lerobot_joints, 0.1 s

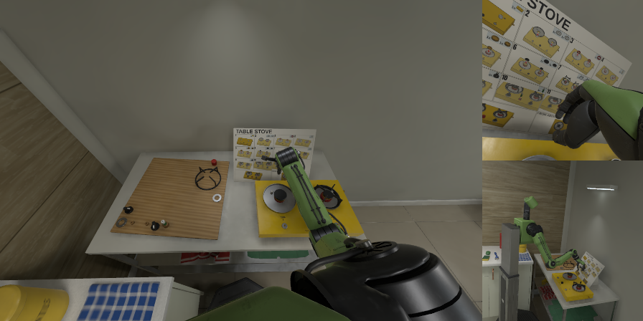R joints 14 24 98 -84 41, 538 -360 995, 0 0 -100, 75 -66 0, 20, tips 15 29 125, 24 64 126, 6 64 125, -10 40 66. Torso joints 861. Base. Head -18 48. Camera 126 -24 1614, 64 -21 -74, -31 -95 0
{"j1.pos": 14.2, "j2.pos": 24.0, "j3.pos": 98.3, "j4.pos": -83.9, "j5.pos": 41.1, "grip.pos": 21, "thumb_x.pos": 15.1, "thumb_y.pos": 29.4, "thumb_z.pos": 124.6, "index_x.pos": 24.1, "index_y.pos": 64.4, "index_z.pos": 125.7, "middle_x.pos": 6.4, "middle_y.pos": 64.1, "middle_z.pos": 125.1, "ring_x.pos": -9.9, "ring_y.pos": 40.3, "ring_z.pos": 65.8, "t1.pos": 860.7, "forward.pos": 0.0, "left.pos": 0.0, "turn_left.pos": 0.0, "pan.pos": -18.0, "tilt.pos": 48.0}

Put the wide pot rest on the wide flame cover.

{"j1.pos": 14.0, "j2.pos": 24.2, "j3.pos": 98.4, "j4.pos": -83.8, "j5.pos": 41.2, "grip.pos": 20, "thumb_x.pos": 15.2, "thumb_y.pos": 29.4, "thumb_z.pos": 124.5, "index_x.pos": 24.1, "index_y.pos": 64.0, "index_z.pos": 125.7, "middle_x.pos": 5.9, "middle_y.pos": 63.5, "middle_z.pos": 125.1, "ring_x.pos": -9.9, "ring_y.pos": 40.1, "ring_z.pos": 65.6, "t1.pos": 860.8, "forward.pos": 0.0, "left.pos": 0.0, "turn_left.pos": 2.1, "pan.pos": -18.0, "tilt.pos": 48.0}
